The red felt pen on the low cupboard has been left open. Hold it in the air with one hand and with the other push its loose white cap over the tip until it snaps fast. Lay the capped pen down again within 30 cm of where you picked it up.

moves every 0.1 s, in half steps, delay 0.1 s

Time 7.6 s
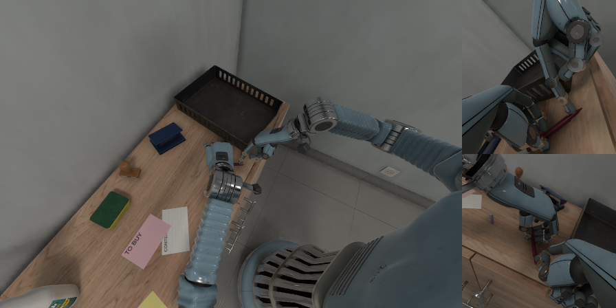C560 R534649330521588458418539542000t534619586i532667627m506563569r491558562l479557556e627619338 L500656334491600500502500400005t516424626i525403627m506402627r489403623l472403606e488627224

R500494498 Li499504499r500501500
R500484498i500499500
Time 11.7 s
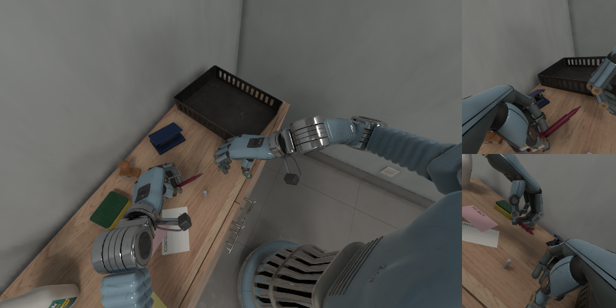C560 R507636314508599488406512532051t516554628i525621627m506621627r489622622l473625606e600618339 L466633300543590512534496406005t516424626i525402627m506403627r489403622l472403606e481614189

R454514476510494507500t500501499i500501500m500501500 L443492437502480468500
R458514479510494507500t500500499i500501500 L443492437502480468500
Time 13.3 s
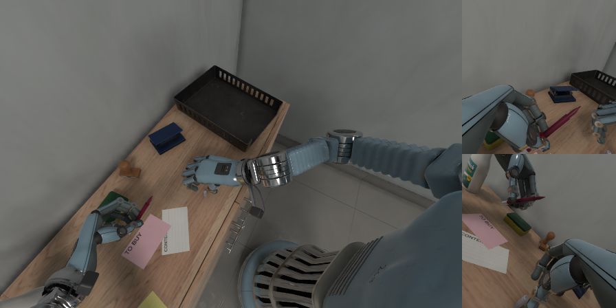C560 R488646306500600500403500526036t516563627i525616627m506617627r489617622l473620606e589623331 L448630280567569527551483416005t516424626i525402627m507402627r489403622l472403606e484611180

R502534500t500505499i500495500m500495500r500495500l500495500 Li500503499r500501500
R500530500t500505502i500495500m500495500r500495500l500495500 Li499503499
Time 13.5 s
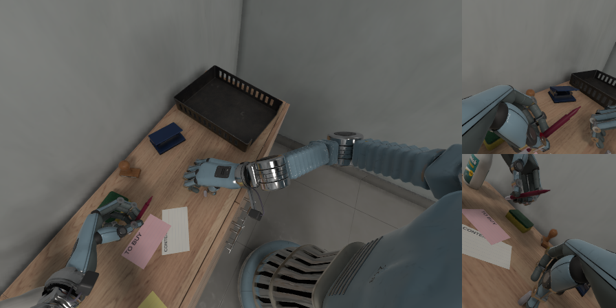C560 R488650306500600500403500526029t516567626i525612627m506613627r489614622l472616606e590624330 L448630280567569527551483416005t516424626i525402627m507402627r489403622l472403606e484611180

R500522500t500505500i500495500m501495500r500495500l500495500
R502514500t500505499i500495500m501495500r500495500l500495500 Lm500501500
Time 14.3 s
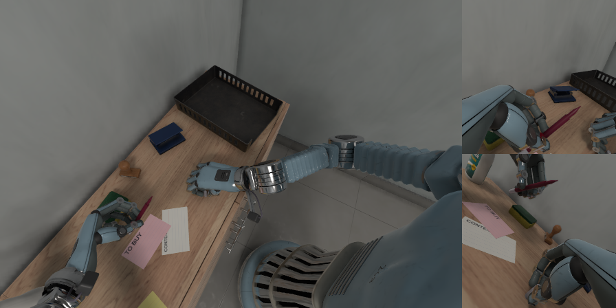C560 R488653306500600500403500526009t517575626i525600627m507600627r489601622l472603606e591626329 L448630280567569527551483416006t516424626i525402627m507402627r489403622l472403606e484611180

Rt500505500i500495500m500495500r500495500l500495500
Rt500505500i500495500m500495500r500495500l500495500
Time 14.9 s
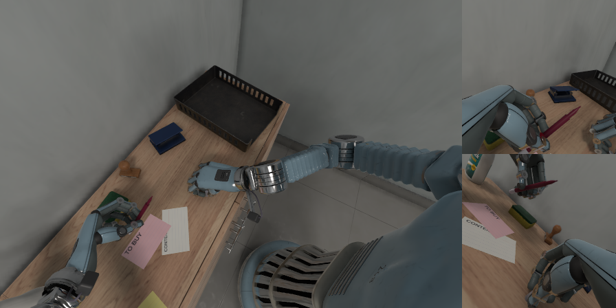C560 R488653306500600500403500526007t516573627i524595627m507597627r489592622l472595606e591626329 L448630280567569527551483416006t516424626i525402627m507402627r489403622l472403606e484611180

R500490500t501506498r500502500
R502484500t500504499i500495500m500495500r500498500l500497500
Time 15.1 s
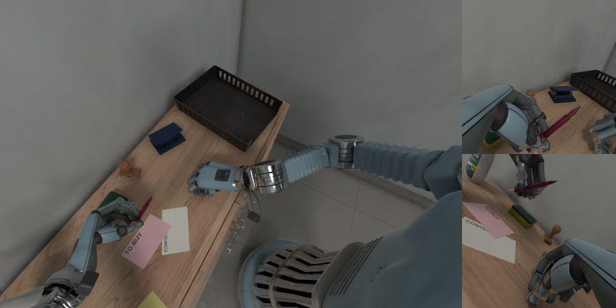C560 R488652306500600500403500526002t516576626i524593627m506595627r489593622l473596606e591625329 L448630280567569527551483416006t516424626i525402627m507402627r489403622l472403606e484611180

R502474500498502502500t500503499
R502464502494502506500t500504499i500496499r500497500 L502498502
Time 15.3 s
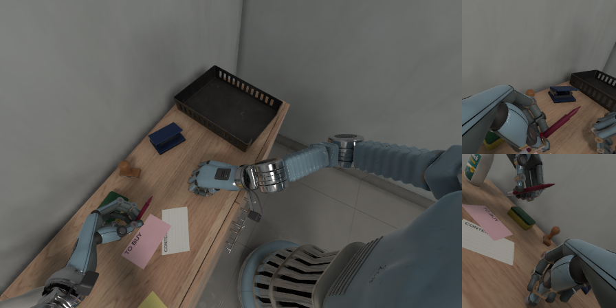C560 R488650306499600500403499526001t516575626i525592627m507593627r489591622l472593606e590625330 L448630280567569527551483416006t516424626i525402627m507402627r489403622l472403606e484611180

R504456506489506511500t500505499 L508498507
R505450508485510515500 L515500511
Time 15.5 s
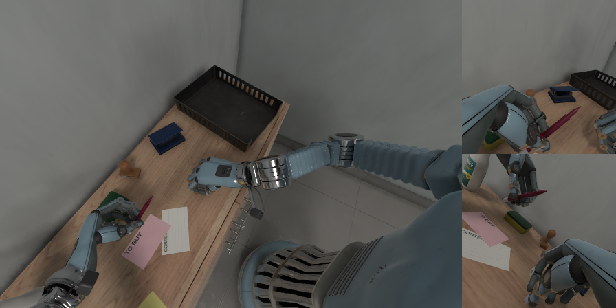C560 R488645306495600496404497528000t516576626i525591627m507593627r489590622l472593606e591625330 L449630280567569527551483416006t516424626i525402627m507402627r489403622l472403606e484611180

R505448510481512519500e522502504 L527500520
R505446512478512522500 L534498529
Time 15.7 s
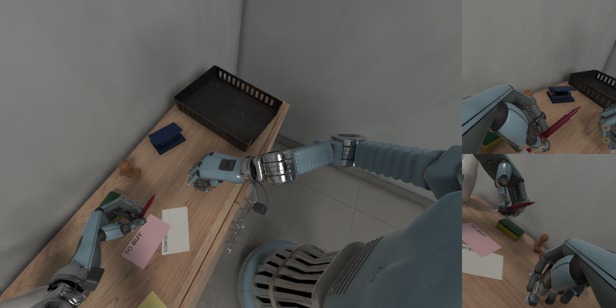C560 R488639307488599489406492533000t516576626i525591627m507593628r489590622l472593606e593625330 L451630282567569527551483416006t516424626i525402627m507402627r489403622l472403606e484612181

R507446515476514524500 L539498535
R507446513476514524500m500497499 L543500537
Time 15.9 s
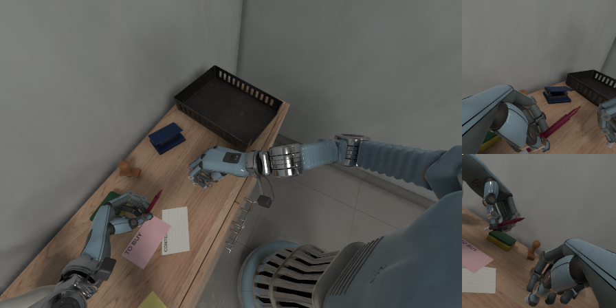C560 R488633308478596481409487538000t516576626i525591627m507593628r489590622l472593606e597626330 L455630286567569527551483416006t516424626i525402627m507402627r489403622l472403606e484613181

R507446511476514524500i499497499 L543498537
R507448513476514522500 L543498535
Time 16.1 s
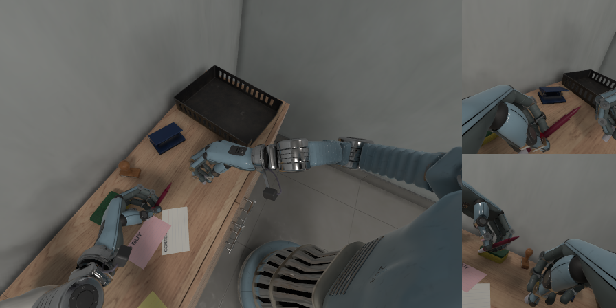C560 R489627309469591474412482544000t516576626i525591627m507593628r489590622l472593606e599629328 L460630290567569527551483416006t516424626i525402627m507402627r489403622l472403606e484614183

R507448515476514524500 L543500535
R509450517476514524500 L541498537500498500500
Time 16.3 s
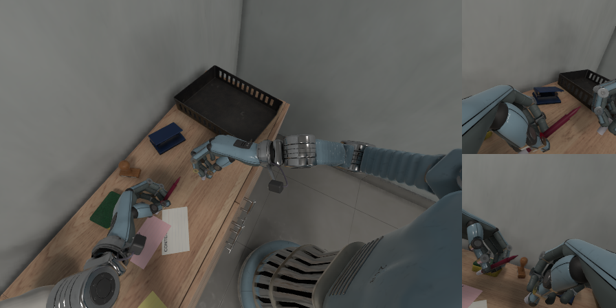C560 R489621310459586468416479551000t516576626i525591627m507593628r489590622l472593606e601631326 L465630294567569527551483416006t516424626i525402627m507402627r489403622l472403606e484615184

R510456523476514524500 L539498535
R512460529476514522500 L538500531
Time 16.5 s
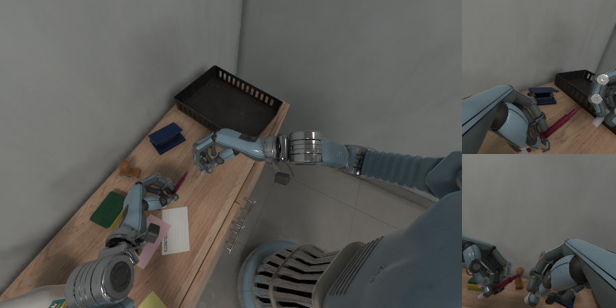C560 R489615312450578463421477557000t516576626i525591627m507593628r489590622l472593606e603633323 L469630298567569527552483416006t516424626i525402627m507402627r489403622l472403606e484615186

R514468529478514520500 L528500524
R514476527483512519500 L519498515
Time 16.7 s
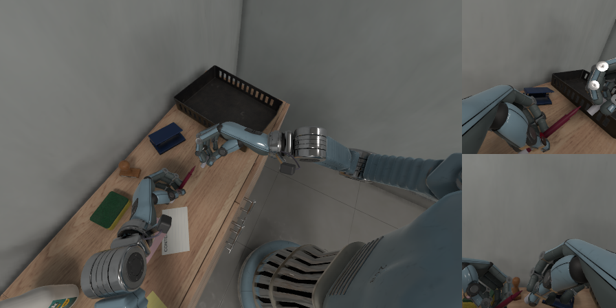C560 R491611316442571459426476563000t516576626i525591627m507593628r489590622l472593606e605635321 L472630301567569527552483416006t516424626i525402627m507402627r489403622l472403606e484616188

R510484523489508513500t501505499 L510498507
R505490514493504508500t501504499
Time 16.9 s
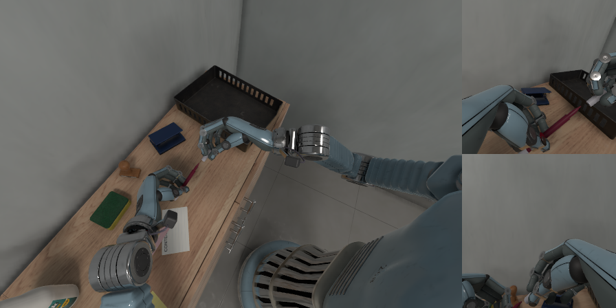C560 R492609318437565458430475566000t516576626i525591627m507593628r489590622l472593606e607636319 L474630302567569527552483416006t516424626i525402627m507402627r489403622l472403606e484617189

R502496506 L500500500
hold
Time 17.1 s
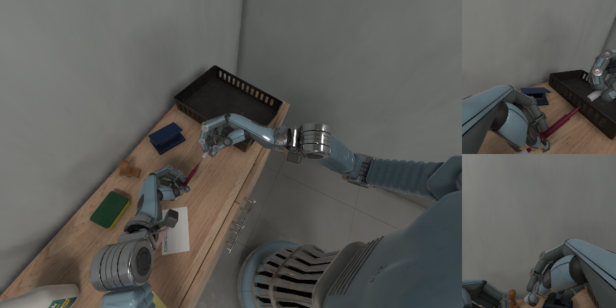C560 R492609319436564457430475567000t517575626i525591627m507593628r489590622l472593606e607636318 L474630302567569527552483416006t516424626i525402627m507402627r489403622l472403606e484617189

hold
R498502498498500500500
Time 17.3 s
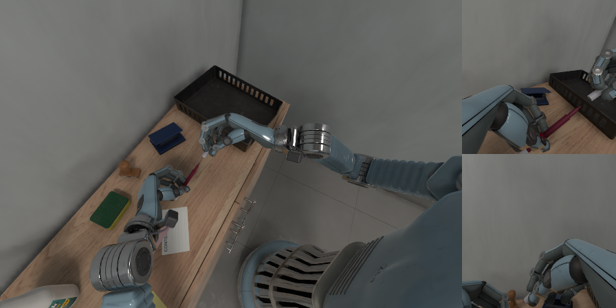C560 R492609319436564457430475567000t517575626i525591627m507593628r489590622l472593606e607636318 L474630302567569527552483416006t516424626i525402627m507402627r489403622l472403606e484617189

R494504496496498498500
R493508491496494496500
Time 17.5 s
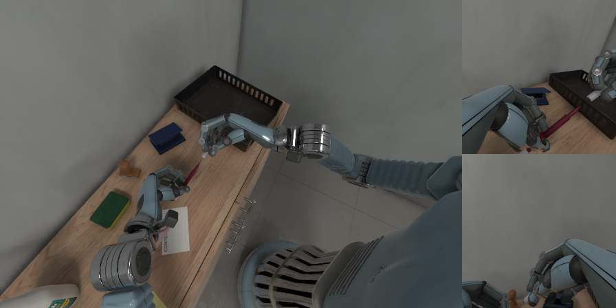C560 R491609319437564456430476567000t517576626i525591627m507593628r489590622l472593606e607636318 L474630302567569527552483416006t516424626i525402627m507402627r489403622l472403606e484617189

R491510491498494496500
R491510491498496498500
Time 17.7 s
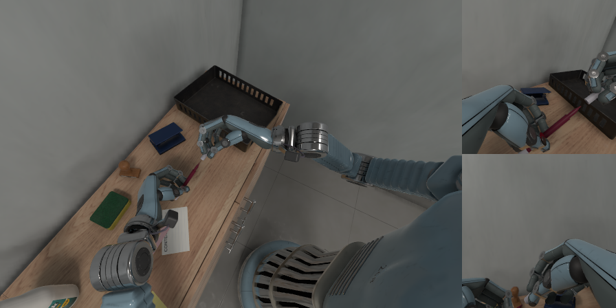C560 R490610318439565454428478566000t517576626i525591627m507593628r489590622l472593606e606636319 L474630302567569527552483416006t516424626i525402627m507402627r489403622l472403606e484617189

R491508491
R493508491
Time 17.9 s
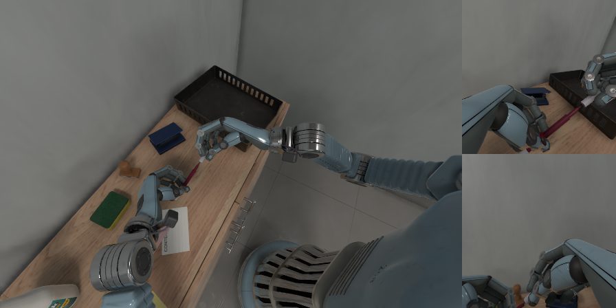C560 R489611317440564453427479565000t517576626i525591627m507593628r489590622l472593606e606636319 L474630302567569527552483416006t516424626i525402627m507402627r489403622l472403606e484617189

R495510492
R494510494
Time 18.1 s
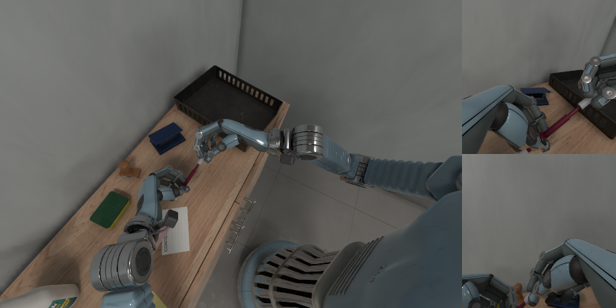C560 R488612316440564453427479565000t517576626i525591627m507593628r489590622l472593606e605637318 L474630302567569527552483416006t516424626i525402627m507402627r489403622l472403606e484617189

R492508493
R492508493e498500500
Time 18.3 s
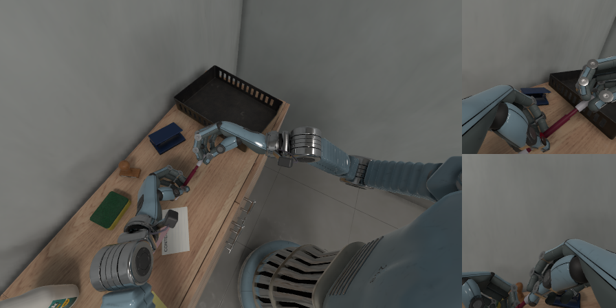C560 R488613315439564453427479565000t517576626i525591627m507593628r489590622l472593606e605637317 L474630302567569527552483416006t516424626i525402627m507402627r489403622l472403606e484617189

R494508494
R496506496
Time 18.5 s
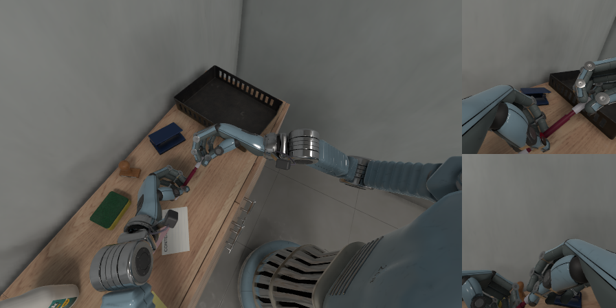C560 R487614314440564453427479565000t517576626i525591627m507593628r489590622l472593606e605637317 L474630302567569527552483416006t516424626i525402627m507402627r489403622l472403606e484617189

R496504496
hold
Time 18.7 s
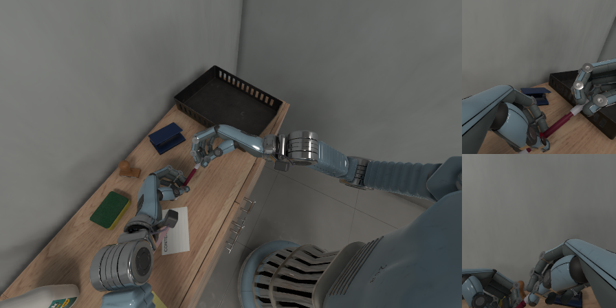C560 R486615314439564453427479565000t517576626i525591627m507593628r489590622l472593606e604637317 L474630302567569527552483416006t516424626i525402627m507402627r489403622l472403606e484617189

hold
R502500500
hold
Ri499498499m499496498
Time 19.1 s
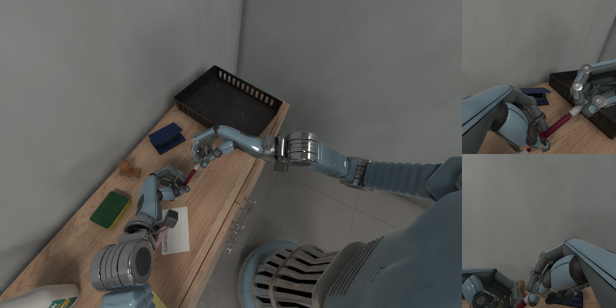C560 R486615314439564453427479565000t517576626i525591627m507593628r489590622l472593606e604637316 L474630302567569527552483416006t516424626i525402627m507402627r489403622l472403606e484617189

Rt511511497i501508504m500503502r500501501
Rt534519490i509552505m502527512r499516507l498506503
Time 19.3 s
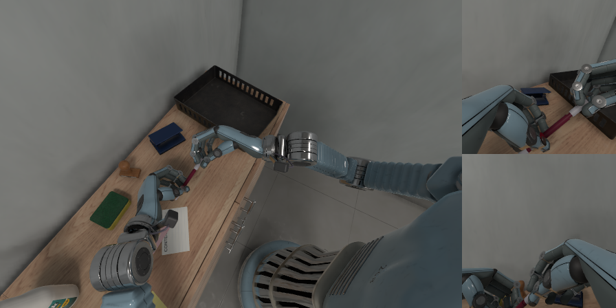C560 R486615314439564453427479565000t520577626i525594629m507593628r489590623l472593606e604637316 L474630302567569527552483416006t516424626i525402627m507402627r489403622l472403606e484617189

Rt549530474i506593480m503586501r497562507l491529506
Rt540538456i502588463m498606473r494591487l483553497
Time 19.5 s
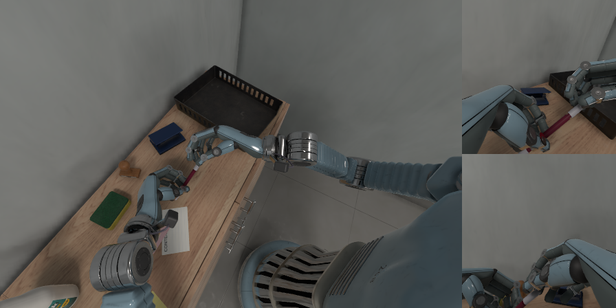C560 R486615314439564453427479565029t553595616i533648632m509632641r488616632l468604611e604637316 L474630302567569527552483416006t516424626i525402627m507402627r489403622l472403606e484617189

Rt509543448i498549465m495584453r493584464l487563477
Rt491531463i496517482r496547466l493549467
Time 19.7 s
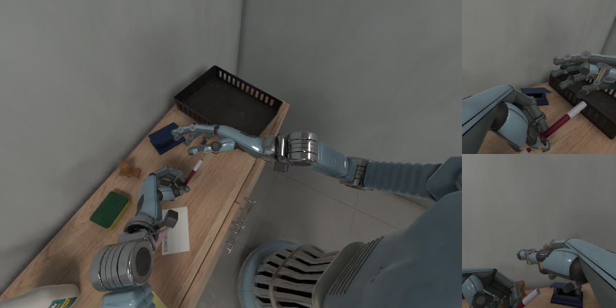C560 R486615314439564453427479565060t573623580i531695601m506704610r483684614l456648603e604637316 L474630302567569527552483416006t516424626i525402627m507402627r489403622l472403606e484617189

Rt485517481i498509487m498513483l498523479
Rt492506495i499507490m500504494r499509487l501508490
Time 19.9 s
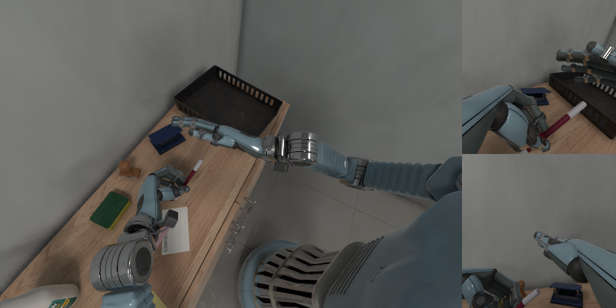C560 R486615314439564453427479565054t562638563i529700594m504716594r481700597l455671583e604637316 L474630302567569527552483416006t516424626i525402627m507402627r489403622l472403606e484617189

R498500498t495503498i500504493l501504494 Lt501493497m500502499
R490504497502502502500 Lt501488495i499507498m499504498
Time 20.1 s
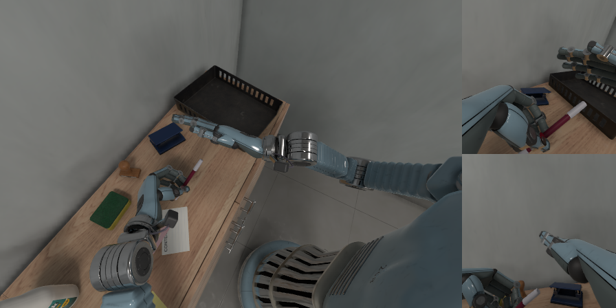C560 R486615314439564453427479565055t559640561i529704588m505718592r481705590l456674580e604637316 L474630302567569527552483416005t516424626i525402627m507402627r489403622l472403606e484617189

R478508496506506504500t499501499i500499501 Lt502483492i498510497m499505498r500503499
R462516495507512509500i500500499 Li498511497
